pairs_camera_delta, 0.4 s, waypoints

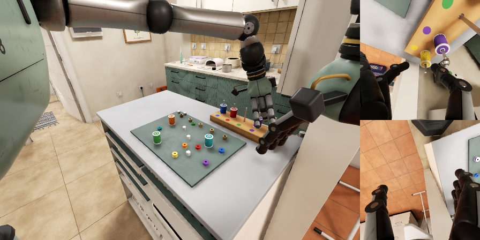R 193 69 221, 5 87 49, -44 -42 79, 126, tips 0 -75 145, 23 74 147, 0 74 147, -23 74 147. L 326 -23 617, 37 87 33, 39 -46 79, 42, tips 0 30 145, 23 -100 131, 0 -29 146, -23 -102 130. Base. Camera 422, -5 -87 -49

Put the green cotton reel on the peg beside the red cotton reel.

R: position x=-1 y=-1 z=+1 rotation rx=-0.1 ry=+0.0 rz=+0.0 | L: position x=-146 y=+15 z=+10 rotation rx=+0.4 ry=+7.3 rz=+4.4 grip=+1 index index_x=+0 index_y=-2 index_z=-2 middle middle_x=+0 middle_y=+0 middle_z=+0 ring ring_x=+0 ring_y=-1 ring_z=-1 | base forward=+0 left=+0 turn_left=+0.0
